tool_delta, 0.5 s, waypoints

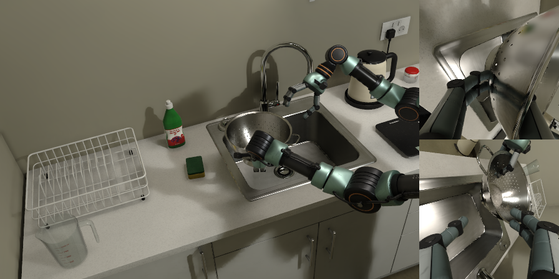R 227 894 1253, -64 67 -38, -74 -67 7, 74, tips 0 -46 145, 12 44 147, -12 44 147. L 71 982 1081, 2 81 59, 6 -59 80, 0, tips 0 9 145, 12 -5 146, -12 -5 146. Camera 2021, -7 62 78, 99 10 0

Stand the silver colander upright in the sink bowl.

R526517504522481473502t500500500i500501500m500501500 L484516507498495508500t500480489i500515492m500516491
